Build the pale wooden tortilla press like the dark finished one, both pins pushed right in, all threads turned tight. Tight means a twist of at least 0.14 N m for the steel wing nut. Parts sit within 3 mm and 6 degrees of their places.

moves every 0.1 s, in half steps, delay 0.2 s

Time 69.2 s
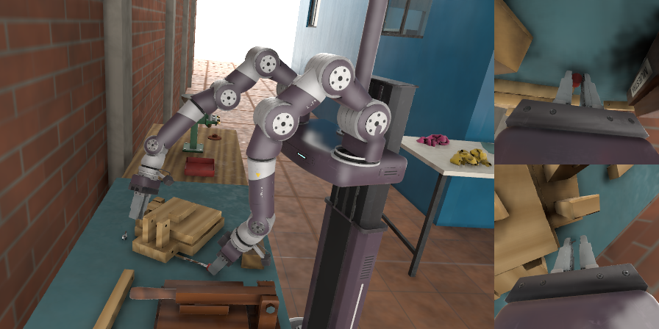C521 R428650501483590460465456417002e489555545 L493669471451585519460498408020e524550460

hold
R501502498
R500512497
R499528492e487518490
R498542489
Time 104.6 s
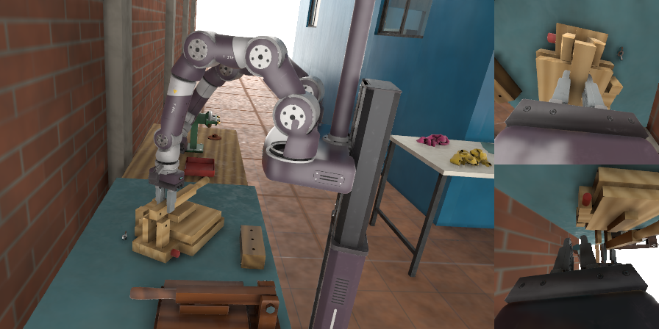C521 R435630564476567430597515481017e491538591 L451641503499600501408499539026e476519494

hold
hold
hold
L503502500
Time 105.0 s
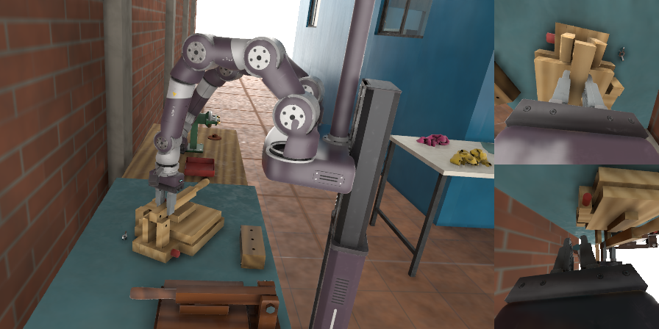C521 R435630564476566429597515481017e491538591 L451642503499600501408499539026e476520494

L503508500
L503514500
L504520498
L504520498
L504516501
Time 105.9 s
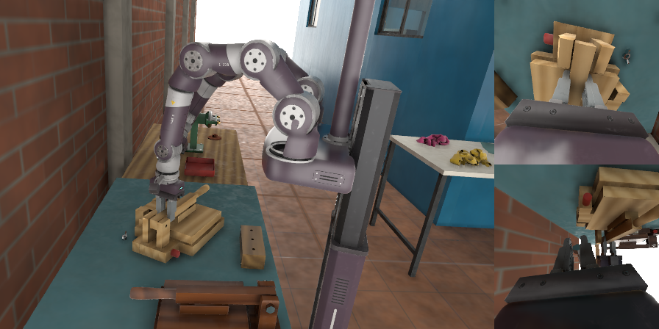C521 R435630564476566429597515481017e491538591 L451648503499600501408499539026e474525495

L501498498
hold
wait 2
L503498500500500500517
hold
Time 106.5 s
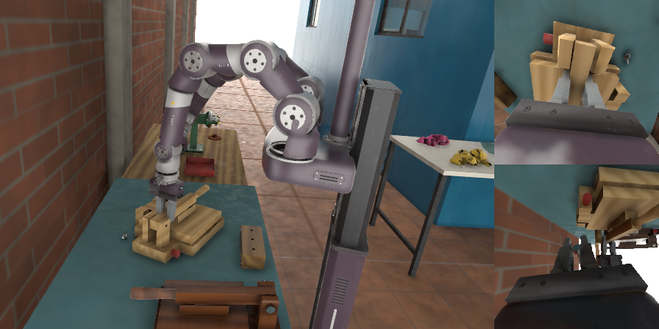C521 R435630564476566429597515481017e491538591 L451648503499600501408499539026e474525495

hold
hold
hold
L503494500
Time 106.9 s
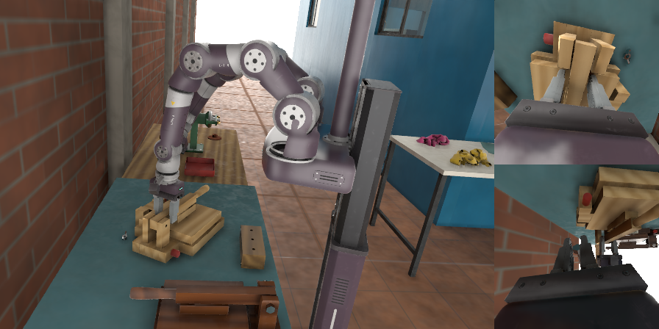C521 R435630564476566429597515481017e491538591 L451648503500600501408499539043e474525495

L503484500
L501470498
L500456500502494501500
L497444500502484501500
L490442500502470501500
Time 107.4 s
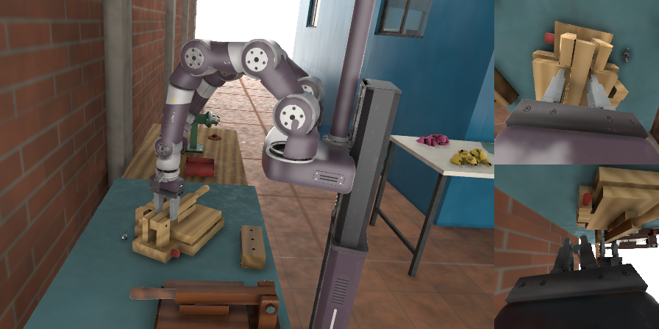C521 R435630564476566429597515481017e491538591 L451644503499600501408499539043e476520494

L482450501500452503500
L476460502502436501500
L472472501503424502500
L470478500503420502500
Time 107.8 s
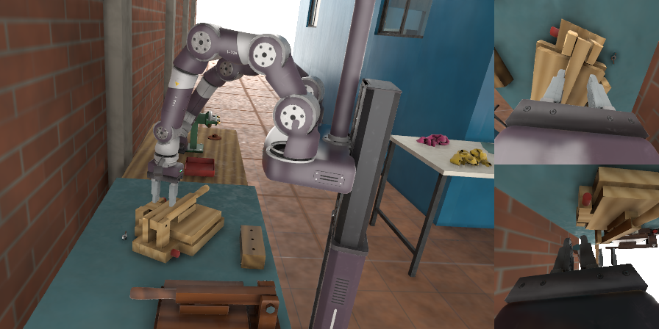C521 R435630564476566429597515481017e491538591 L448632503497600502401497510043e479512493

L472484501504418501500
L472490501504416501500
L472496501504416501500
L476500499504416498500
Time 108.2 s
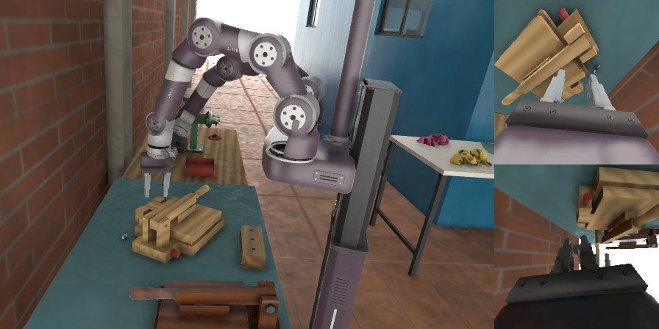C521 R435630564476566429597515481017e491538591 L442628504495600502413497450043e478511492

L473504500504416498500
L474510501504418498500
L476516499504416498500
L476520499504416498500
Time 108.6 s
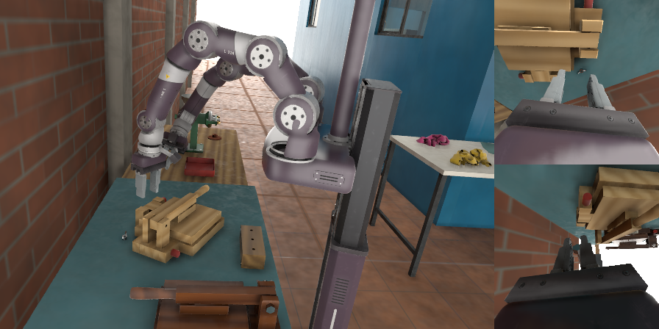C521 R435630564476566429597515481017e491538591 L435629504495600502461500408043e475514492

L476526499501418498500
L477532498501416498500
L478536499501416498500
L480542497501418498500
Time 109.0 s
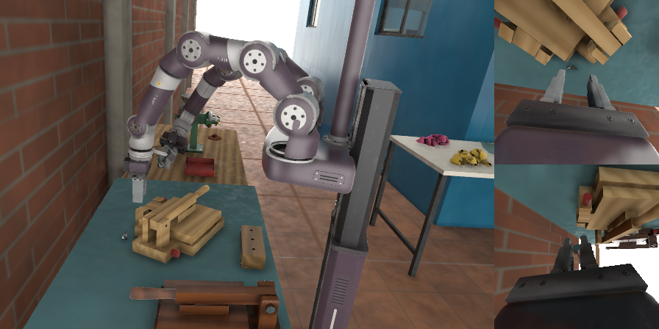C521 R435630564476566429597515481017e491538591 L430633504497600501516502401043e472520492

L478546499501416498500
L480552497501416498500
L480558497500418500500
L481560498500420500500
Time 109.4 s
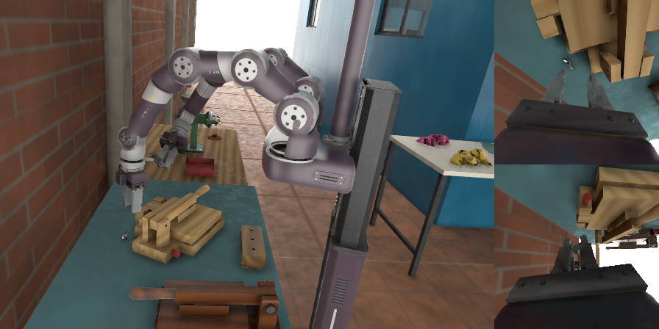C521 R435630564476566429597515481017e491538591 L424644504499600500578501437043e466534492

L483558500502428501500
L487550498500442503500
L492536497500460503500
L496520499500478503500
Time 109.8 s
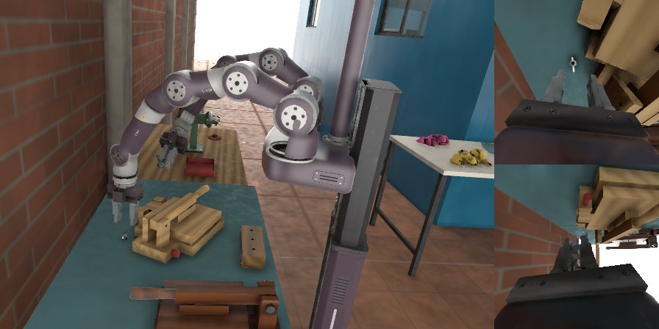C521 R435630564476566429597515481017e491538591 L420658504501600500599499490043e463549492

hold
L503498500500498500500
L503498500500500500500
hold
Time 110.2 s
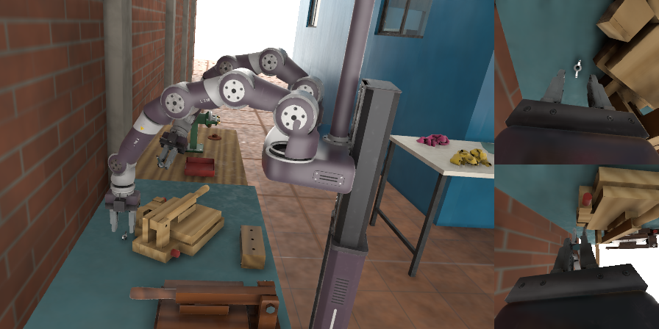C521 R435630564476566429597515481017e491538591 L418662503500600500600500505043e463552492

hold
L503504500
L503510500
L502518501
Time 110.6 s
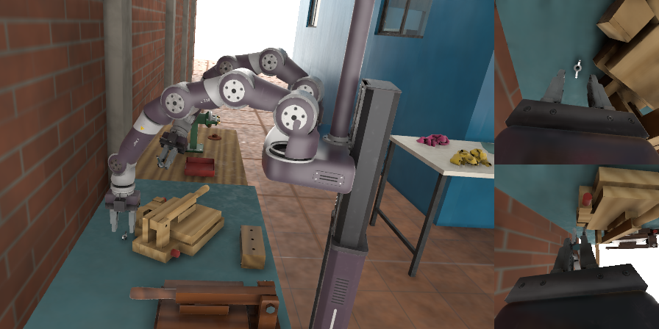C521 R435630564476566429597515481017e491538591 L418663503500600500600500505043e463553492

L502526501
L502528501502502501500
L503522500
L503514500
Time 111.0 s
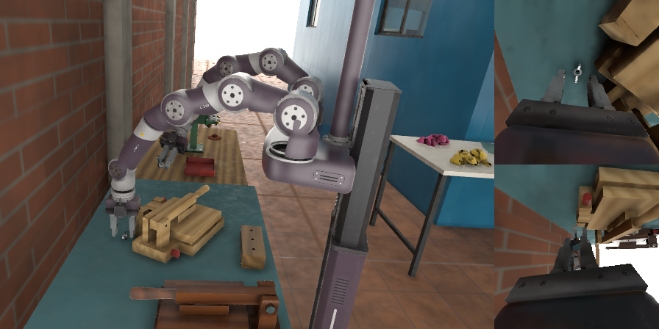C521 R435630564476566429597515481017e491538591 L418668504500600500600500504043e463558492

L501506498
hold
hold
L502498501
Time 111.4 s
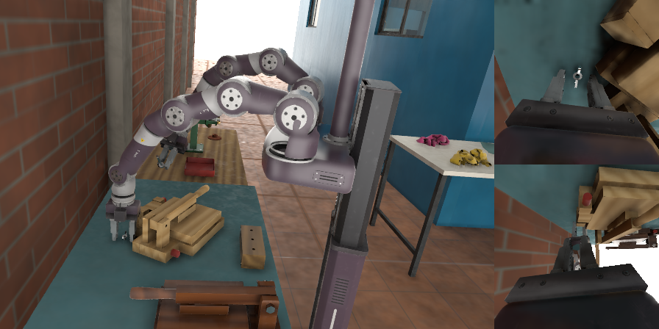C521 R435630564476566429597515481017e491538591 L418670504499600501600501504043e464561492

hold
L503498500500500500460
L503498500500500500460
L501498498500500500460
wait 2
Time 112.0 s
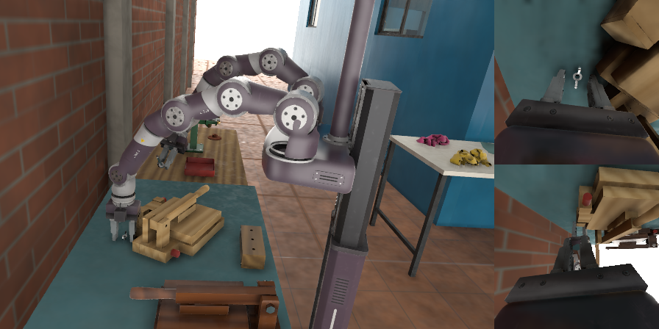C521 R435630564476566429597515481017e491538591 L418671504500600501600500504043e464561492

L503498500500500500476
hold
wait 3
L503490500
L503480500
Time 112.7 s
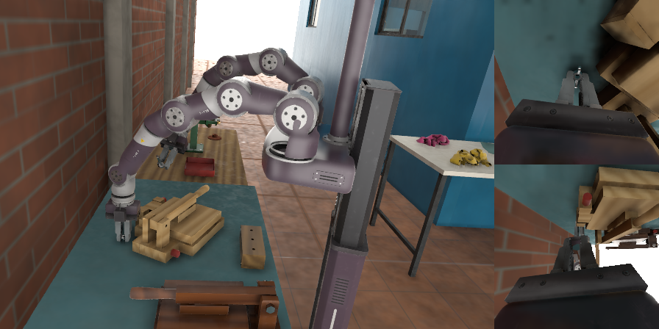C521 R435630564476566429597515481017e491538591 L418671504500600501600500504015e464561492

L503462500
L503442500
L503418500
L503400500
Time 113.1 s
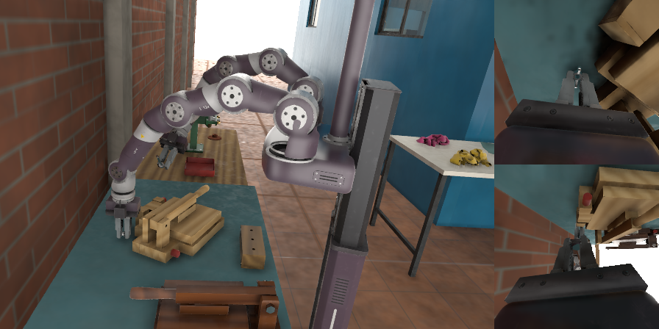C521 R435630564476566429597515481017e491538591 L418665504499600501600501504015e463552492

L501398498
L501410498
L501434498
L503460500
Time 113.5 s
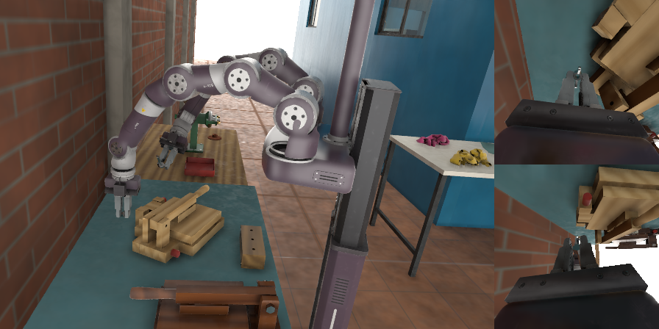C521 R435630564476566429597515481017e491538591 L418644504499600501600501504015e465534492

L501480498
hold
L503498500
hold
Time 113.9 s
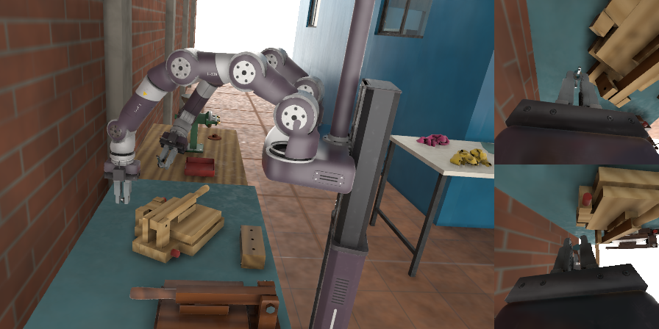C521 R435630564476566429597515481017e491538591 L418637504500600501600500504015e466530492

B500500501
B498500507
B494500520
B490500534
B486499546
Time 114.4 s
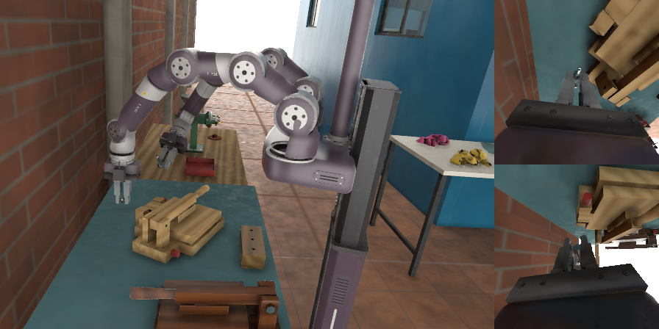C521 R435630563476566429597515482017e490538591 L419637503500600501600500505015e467530491

B483499556
B480499564
B479498569
B479498572
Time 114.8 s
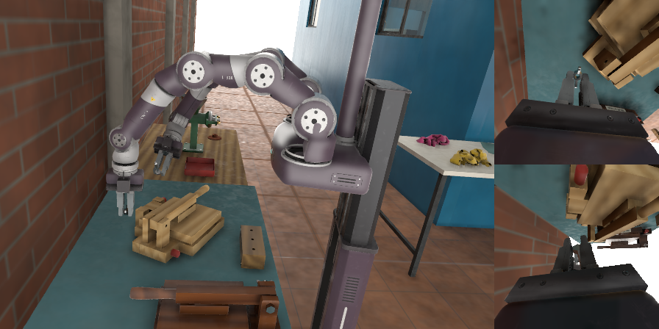C521 R435630544486566426599515495017e487538579 L428637482500600501598500518015e477529477

B479498571
B480499568
B481499562
B484499553
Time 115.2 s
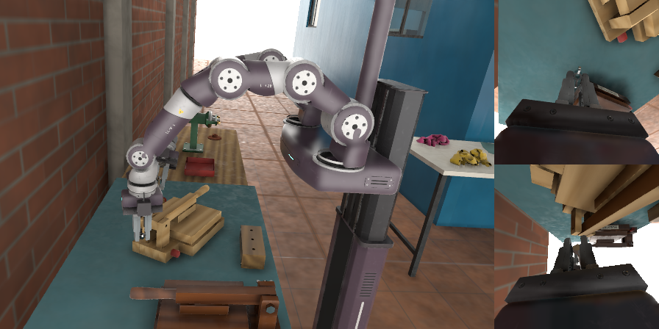C521 R443630511505566425597515519017e485538556 L451637449499600501591500542015e502530455

B487499543
B491499530
B496500516
hold
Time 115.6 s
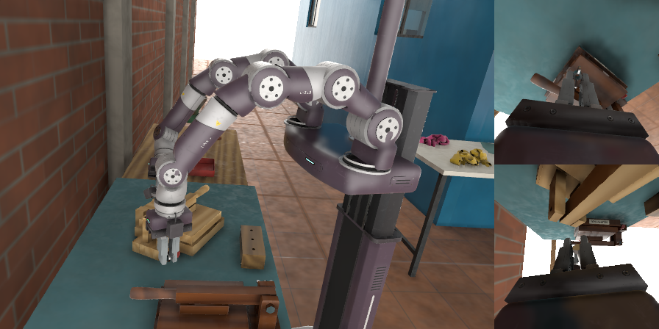C521 R453630492516567427593515534017e486538544 L469637432499600501583500555015e517530446

hold
hold
hold
hold
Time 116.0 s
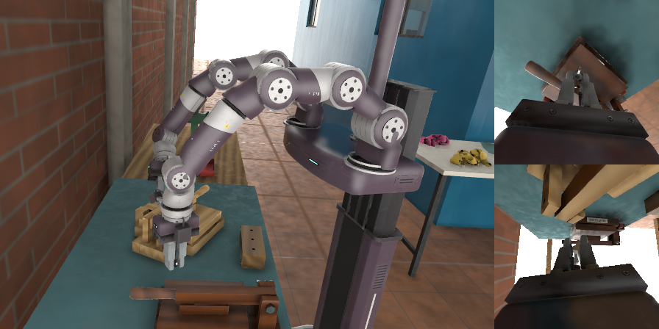C521 R453630490517566427592515535017e486538543 L471637430500600500583500556015e518530446

R498486503 L499500504498500506500
R488472506500500503500 L492506511496500512500
R476448512501496508500 L484512521494500521500
R463430520501492516500 L480518530492502531500
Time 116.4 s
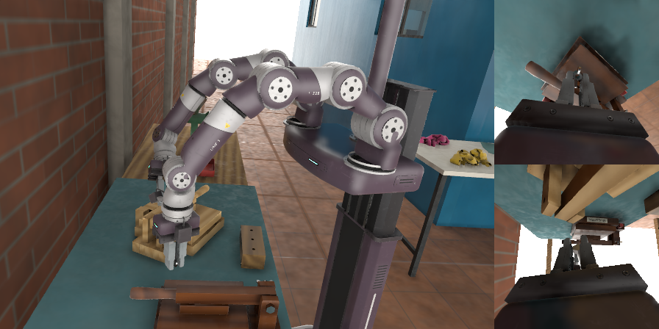C521 R452628490517567427592516535017e486536544 L470637431496600499582503556015e518529447

R446420529503486530500 L472522537489506542500
R432424534504480545500 L470522540487510548500
R425456534505476554500 L470520540487510550500
R420496533506474559500 L469520542489510552500e492536524
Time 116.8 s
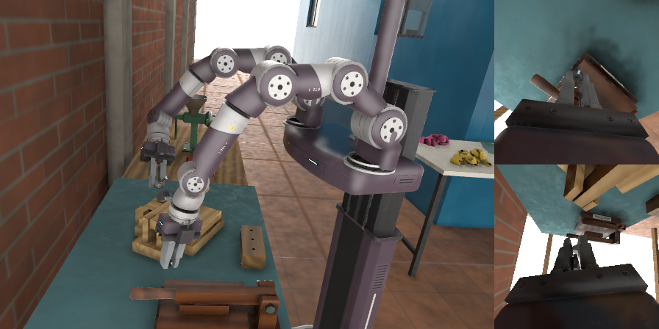C521 R442613496510570430585531543017e487526547 L465642438471595493580528553015e519530452

R425544526504476558500 L467524548496508552500
R433580520503480552500 L463524552505506554500
R445602516504484545500 L462528561521506556500
R458612513502486537500 L464532568538504553500
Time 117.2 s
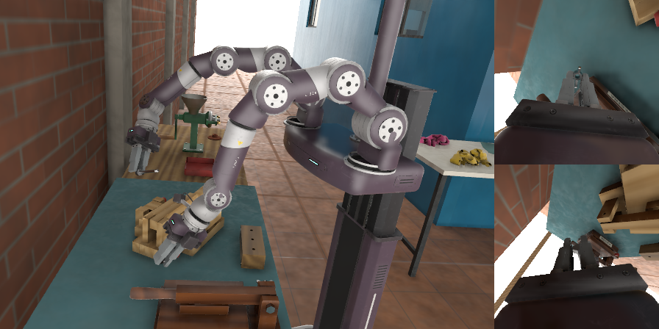C521 R425616502493573433555559559017e484536550 L457648447437577490566559546015e518540457

R468604509503490530500 L470530567546504545500
R477592508502494524500 L474526561548506536500
R486564505501496516500 L485518544538506526500
R495540504500498510500 L494510525524504515500
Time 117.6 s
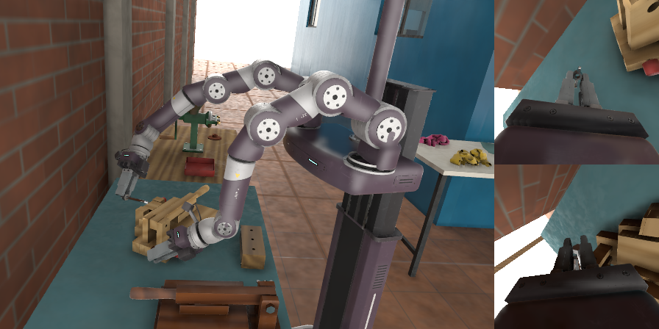C521 R415639505481572433532569565017e482559551 L449655461414550509545564562015e518562458

R500518503 L497502510511502508500
L502500504
hold
hold
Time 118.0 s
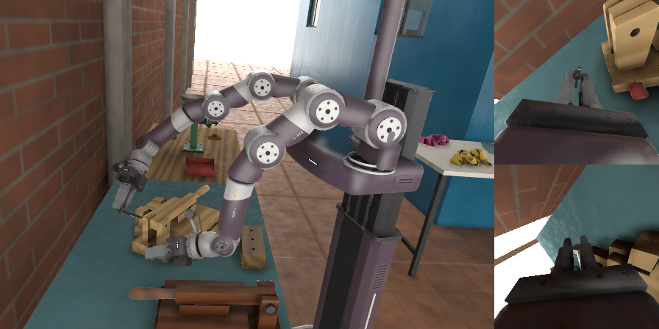C521 R413647506478571433526571566017e483566551 L447657466410539518540558571015e519568458

R504498498
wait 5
R504496498 L501498498
hold
L502496497
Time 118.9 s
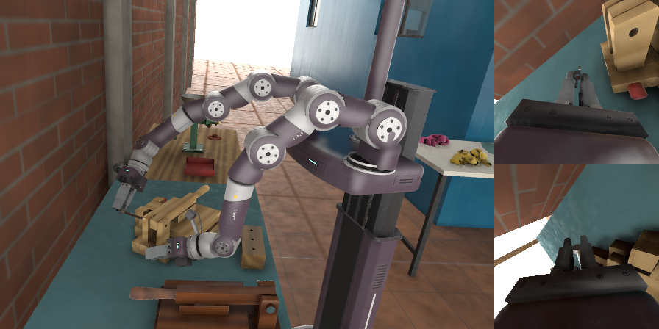C521 R413647506478571433527571566017e483566551 L447657466410539518540558571015e519568458

hold
hold
hold
R505492496
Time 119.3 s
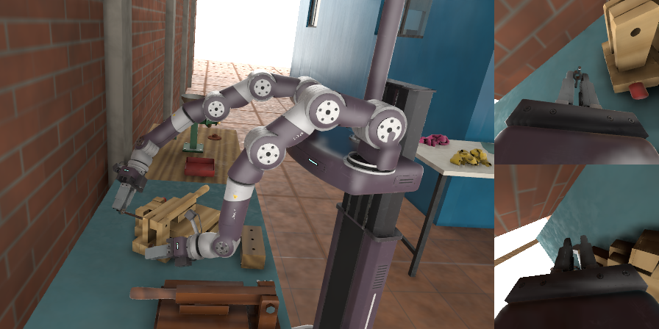C521 R413647505478571433527571566017e483566551 L447657466410539518540558571015e519568458

R508490493499498502500
R510492493
R514496495
R511496496
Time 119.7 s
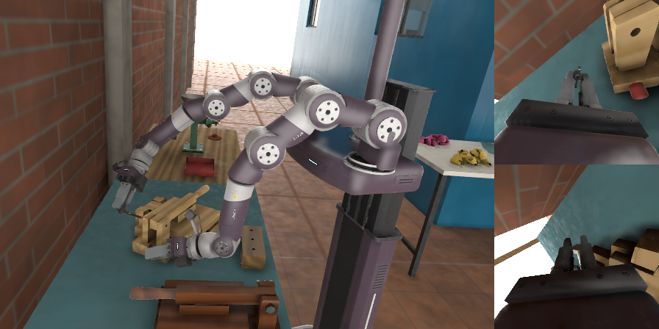C521 R414646504478570432526571566017e483565551 L447657466410539518540558571015e519568458

R514498495
R514496495
R514496495
R512498494
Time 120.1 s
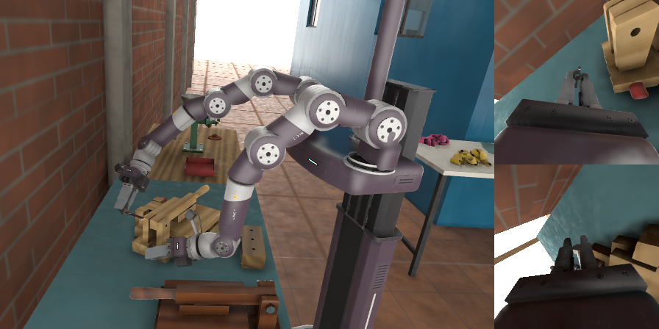C521 R416646503478570432526571566017e483562550 L447657466410539518540558571015e519568458

R510498493
R508496496
R507496500
R508498503
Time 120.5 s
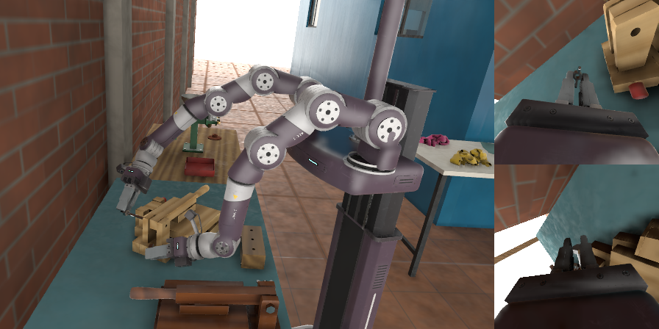C521 R418646502478570432526571566017e484561549 L447657466410539518540558571015e519568458

R508496503
R506496499
hold
R504498495
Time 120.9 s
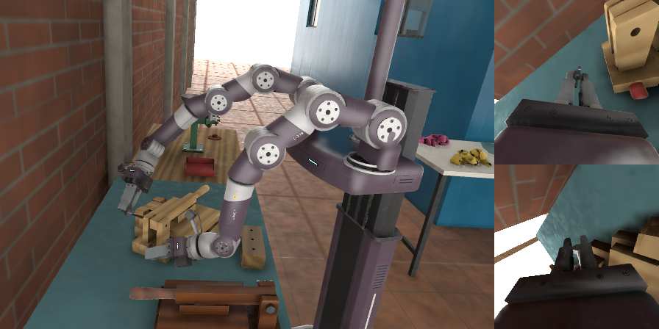C521 R419645503478570432526571566017e484560550 L447657466410539518540558571015e519568458

R504496495
R504496498
R507498500
R509498502
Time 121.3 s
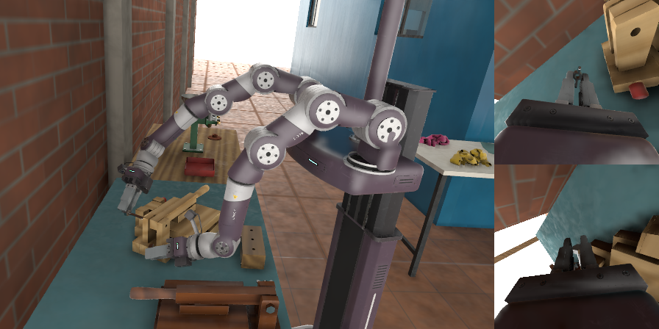C521 R419645502478570432526571566017e484560549 L447657466410539518540558571015e519568458

R508498499
hold
hold
R503496500
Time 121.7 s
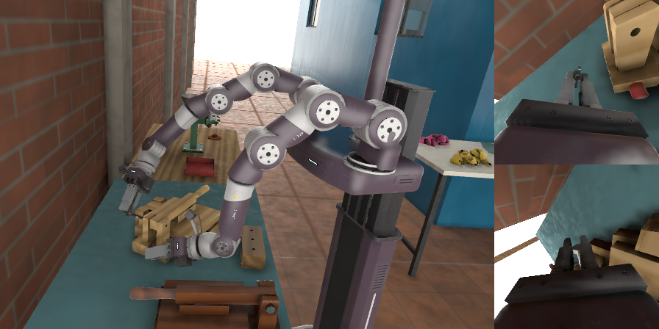C521 R420645502478570432526571566017e485560549 L447657466410539518540558571015e519568458

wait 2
R507498498
R510498497
R512498497
R512496497
